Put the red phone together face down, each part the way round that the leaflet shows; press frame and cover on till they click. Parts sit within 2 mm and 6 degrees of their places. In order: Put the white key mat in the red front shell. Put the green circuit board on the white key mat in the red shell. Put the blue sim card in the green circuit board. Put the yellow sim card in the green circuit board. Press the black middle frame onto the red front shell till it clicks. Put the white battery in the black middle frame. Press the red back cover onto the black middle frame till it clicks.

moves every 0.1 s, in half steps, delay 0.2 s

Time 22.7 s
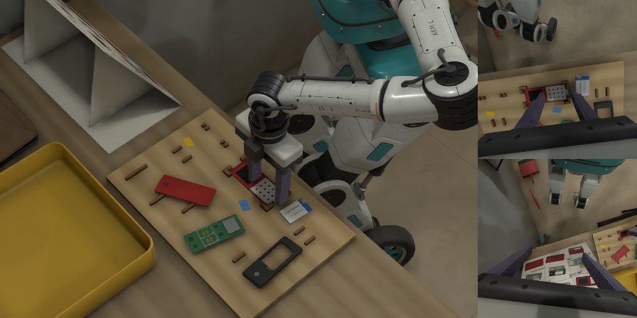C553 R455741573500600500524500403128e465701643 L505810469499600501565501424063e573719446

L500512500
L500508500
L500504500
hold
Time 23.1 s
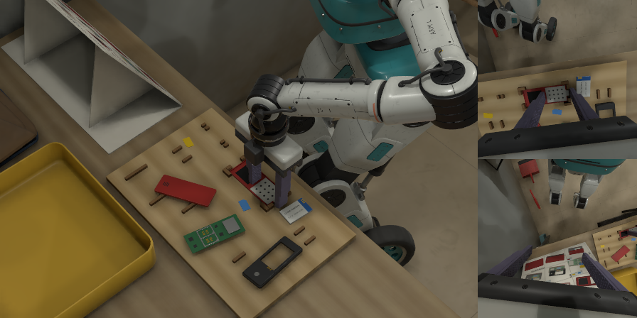C553 R455741573500600500524500403128e465700643 L505813469500600501565501424063e572718446

hold
L500502500500500500492
hold
hold
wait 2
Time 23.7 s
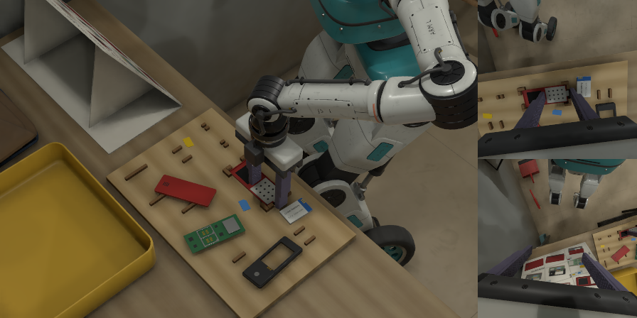C553 R455741573500600500524500403128e465701643 L505813469499600501565501424058e572719446

hold
L500502500500500500496
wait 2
L500498500
L500494500
L500488500
L500486500500504500500
L500488500498520500500
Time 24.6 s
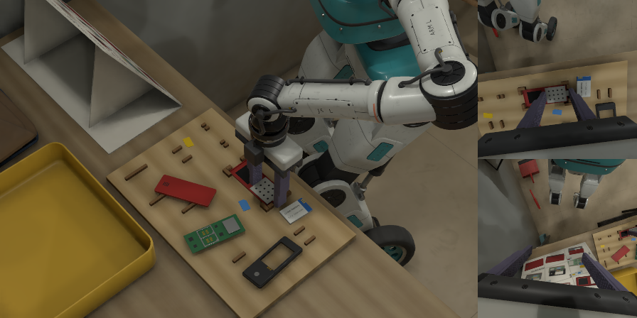C553 R455741573500600500524500403128e465701643 L505812469499600501565501424058e573719446

L500492500498538500500
L500494500500562498500e496500500
L500496500500582498500
L498498500498590500500
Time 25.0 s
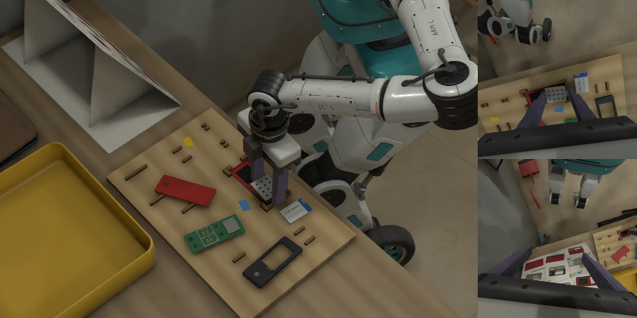C553 R455741573500600500524500403128e465701643 L505809469499600500548501412058e573719446

L498498502498590500500
L498498502500590498500
L498500502500590498500
L498500502500592500500
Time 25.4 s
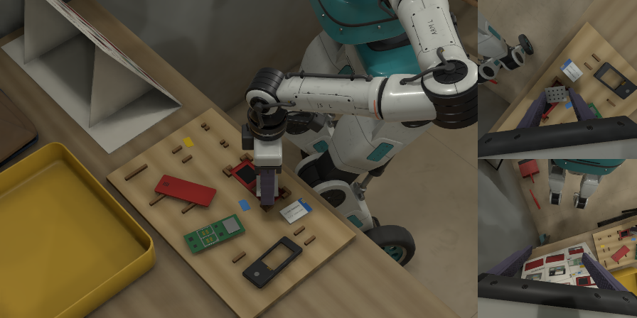C553 R455741573500600500524500403128e465701643 L505809470500600500482500402058e571717446

L500500502500592500500
L498500502500590498500e492498501
L498500502500590498500
L498500502500592498500
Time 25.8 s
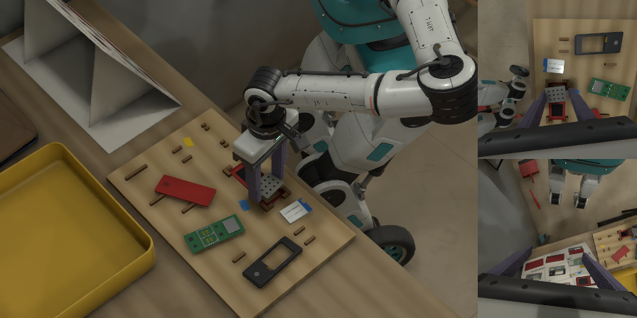C553 R455741573500600500524500403128e465701643 L504809470501600499423500436058e570716446

L498500502500592500500
L498500502500592498500
L496500502500590498500
L496502502500590498500
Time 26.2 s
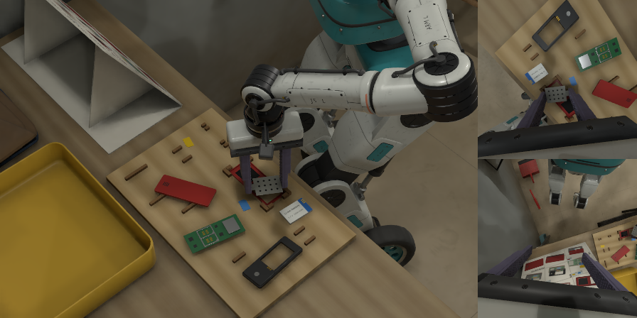C553 R455741573500600500524500403128e465701643 L504809471501600498400501500058e568714446

L498504502502588498500
L500506500502572498500
L500506500500554498500
L498506500500530500500
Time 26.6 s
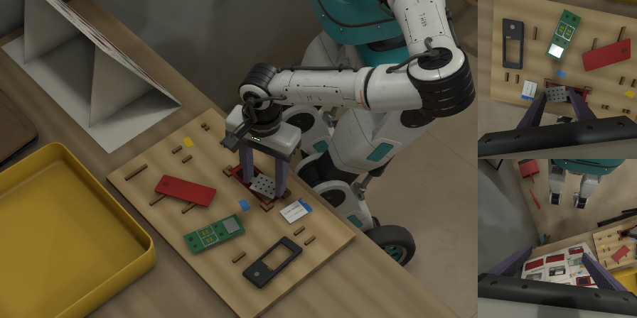C553 R455741573500600500524500403128e465701643 L504809471502600498422503562058e566713447

L498504500
hold
L502502500500500500500
hold
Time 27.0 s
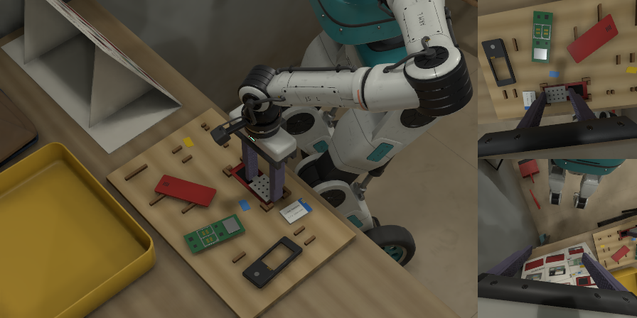C553 R455741573500600500524500403128e465701643 L503811471502600498435503576058e566713447

L500500500
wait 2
L500502500
L500506500
L500506500
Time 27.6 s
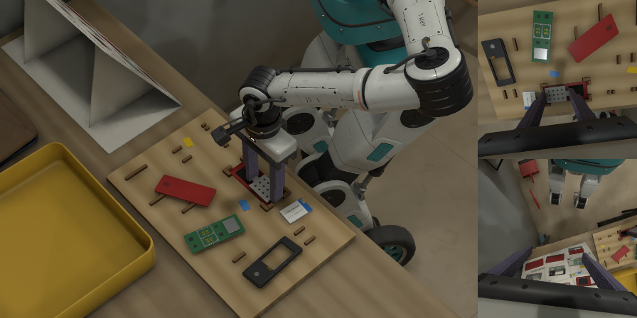C553 R455741573500600500524500403128e465701643 L503811471502600498435503576058e566713447

L500504500
hold
hold
hold
